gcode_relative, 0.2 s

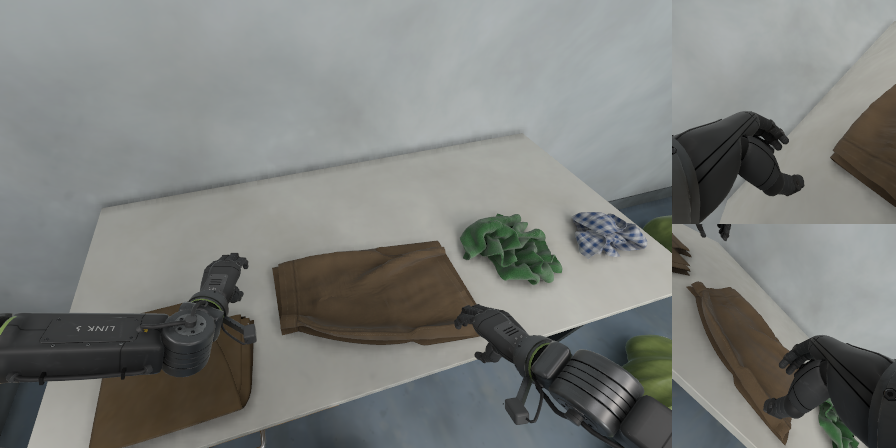R 335 -243 953, 20 8 -98, 90 38 21, 44, tips 12 11 105, 18 68 105, 3 68 105, -11 68 102, -23 70 92. L 456 195 958, 47 -1 -88, -88 2 -47, 44, tips 12 -11 104, 18 -68 105, 3 -68 105, -10 -68 103, -23 -70 92. Base. Head 0 49. Camera 129 0 1505, 66 0 -75, 0 -100 0

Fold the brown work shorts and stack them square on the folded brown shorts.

T1 G91 G1 X0.0 Y0.8 Z0.2
T2 G91 G1 X0.2 Y1.1 Z-0.3 A0.0 B0.0 C0.0 S44.0
M100 (base) 12.2 53.7 -4.1
